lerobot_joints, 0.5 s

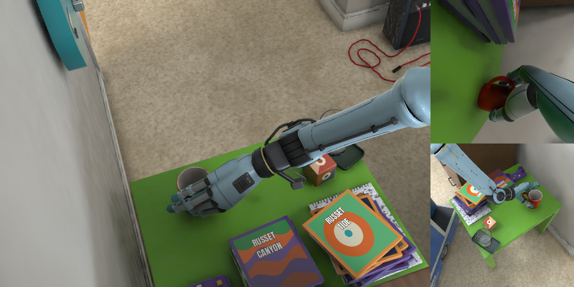R joints 93 30 70 42 -66 -39 -27, 318 -844 506, -8 -82 -57, 100 -10 1, 70, tips 21 20 152, 30 107 152, 0 107 155, -17 143 139, -37 130 118. Camera 780 -484 1448, -50 -33 -80, -46 88 -8
{"j1.pos": 93.3, "j2.pos": 30.3, "j3.pos": 70.0, "j4.pos": 41.6, "j5.pos": -66.2, "j6.pos": -39.1, "j7.pos": -27.4, "grip.pos": 61, "thumb_x.pos": 21.1, "thumb_y.pos": 19.6, "thumb_z.pos": 151.5, "index_x.pos": 30.2, "index_y.pos": 106.9, "index_z.pos": 151.5, "middle_x.pos": 0.4, "middle_y.pos": 107.3, "middle_z.pos": 155.2, "ring_x.pos": -16.6, "ring_y.pos": 142.7, "ring_z.pos": 138.6, "little_x.pos": -36.6, "little_y.pos": 130.3, "little_z.pos": 117.7}

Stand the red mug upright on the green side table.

{"j1.pos": 93.2, "j2.pos": 30.1, "j3.pos": 69.8, "j4.pos": 41.8, "j5.pos": -66.5, "j6.pos": -38.8, "j7.pos": -27.1, "grip.pos": 82, "thumb_x.pos": 15.9, "thumb_y.pos": 2.6, "thumb_z.pos": 150.0, "index_x.pos": 31.5, "index_y.pos": 116.6, "index_z.pos": 150.0, "middle_x.pos": -0.4, "middle_y.pos": 124.2, "middle_z.pos": 153.2, "ring_x.pos": -16.7, "ring_y.pos": 142.4, "ring_z.pos": 138.8, "little_x.pos": -37.0, "little_y.pos": 131.7, "little_z.pos": 116.5}
